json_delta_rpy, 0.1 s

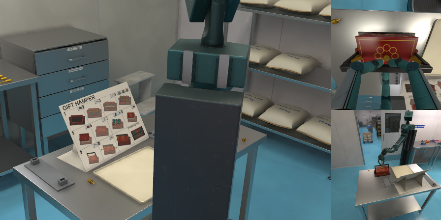R 683 88 163, 3 4 -100, -55 83 2, 20, tips 0 -16 151, 13 8 151, -20 11 153. Base. Camera -1031 -136 936, 89 22 -40, 25 -97 4

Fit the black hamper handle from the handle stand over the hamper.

{"arm": {"grip": 0.21, "thumb": {"thumb_x": 0.0, "thumb_y": -2.5, "thumb_z": 0.9}, "index": {"index_x": 2.4, "index_y": 1.7, "index_z": 0.8}, "middle": {"middle_x": -2.2, "middle_y": 1.1, "middle_z": 0.9}}}
